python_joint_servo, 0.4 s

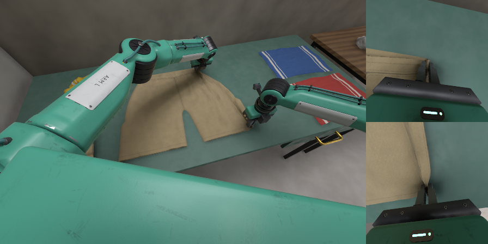R joints 75 50 -94 112 74 -79 39, 514 -229 815, 2 0 -100, 42 -91 1, 7. L joints 83 -3 -113 35 77 -60 73, 852 56 818, 44 20 -88, 41 -91 0, 9. Torso joints 607. Base. Head 10 58. Camera 120 11 1385, 52 9 -85, 17 -98 0
right.servo_j([1.314, 0.876, -1.648, 1.961, 1.293, -1.379, 0.684])
right.gripper.move(0.007)
left.servo_j([1.454, -0.055, -1.980, 0.603, 1.340, -1.047, 1.271])
left.gripper.move(0.009)
torso.move(0.607)
base.move(0.000, 0.000, 0.000)
head.move(0.176, 1.012)

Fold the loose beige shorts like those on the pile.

right.servo_j([1.309, 0.870, -1.650, 1.961, 1.291, -1.379, 0.691])
right.gripper.move(0.005)
left.servo_j([1.454, -0.046, -1.981, 0.615, 1.336, -1.049, 1.283])
left.gripper.move(0.004)
head.move(0.179, 1.011)
